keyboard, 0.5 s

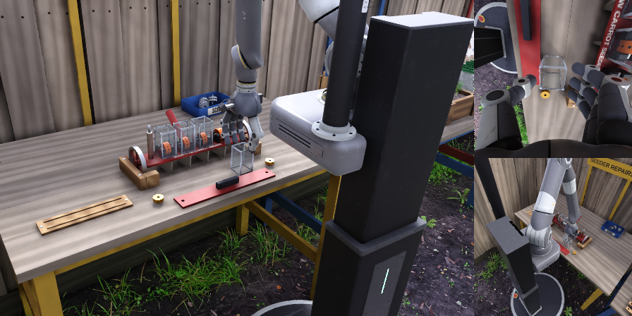R 47 612 1254, 0 100 0, -61 0 80, 64, tips 0 -44 176, 30 43 178, 0 43 178, -30 43 178. Base. Camera 719, 2 47 88, 100 -4 0

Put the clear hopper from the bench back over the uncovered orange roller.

> f25 z2
